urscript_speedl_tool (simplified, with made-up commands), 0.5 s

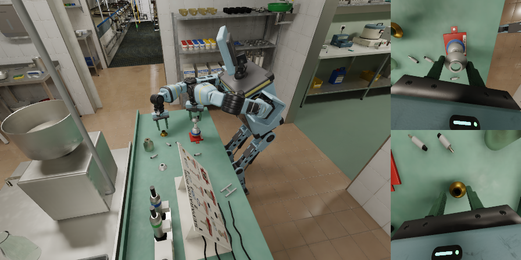R -250 809 1049, 9 97 -23, -94 1 -34, 48. L -17 714 1021, 0 100 0, 99 0 -13, 52. Base. Camera 875, -2 62 78, 100 2 0

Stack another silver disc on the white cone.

right: speedl(in_tool([0.000, 0.000, 0.000, 0.00, 0.00, 0.00]), a=5)
right: rq_move(145)
left: speedl(in_tool([-0.001, -0.001, 0.036, 0.00, 0.00, 0.00]), a=5)
left: rq_move(157)
set_base([0.000, 0.000, 0.000])
